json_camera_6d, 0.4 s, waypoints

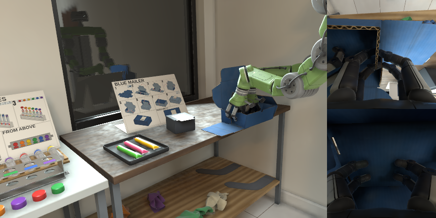R 493 55 1407, 3 96 26, -82 17 -55, 53, tips 18 -34 132, 18 35 133, -18 34 133, -18 -33 133. L 370 50 1296, -13 86 49, -82 19 -54, 0, tips 17 -2 141, 18 -16 147, -18 -6 143, -18 8 144. Base. Camera 426, -7 -97 -24
{"right": {"position": [0.493, 0.055, 1.407], "rotation": [0.572, 0.197, -0.796, -0.820, 0.173, -0.546], "gripper": 0.053, "thumb": [0.018, -0.034, 0.132], "index": [0.018, 0.035, 0.133], "middle": [-0.018, 0.034, 0.133], "ring": [-0.018, -0.033, 0.133]}, "left": {"position": [0.370, 0.050, 1.296], "rotation": [0.557, 0.474, -0.682, -0.820, 0.189, -0.540], "gripper": 0.000, "thumb": [0.017, -0.002, 0.141], "index": [0.018, -0.016, 0.147], "middle": [-0.018, -0.006, 0.143], "ring": [-0.018, 0.008, 0.144]}, "base": [0.000, 0.000, 0.000]}

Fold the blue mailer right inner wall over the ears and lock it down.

{"right": {"position": [0.499, 0.075, 1.408], "rotation": [0.570, 0.194, -0.798, -0.820, 0.190, -0.540], "gripper": 0.065, "thumb": [0.018, -0.033, 0.133], "index": [0.018, 0.047, 0.140], "middle": [-0.018, 0.034, 0.133], "ring": [-0.018, -0.036, 0.135]}, "left": {"position": [0.368, 0.065, 1.296], "rotation": [0.507, 0.661, -0.553, -0.823, 0.179, -0.540], "gripper": 0.000, "thumb": [0.018, -0.013, 0.134], "index": [0.018, -0.001, 0.142], "middle": [-0.018, 0.010, 0.135], "ring": [-0.018, -0.008, 0.136]}, "base": [0.000, 0.000, 0.000]}
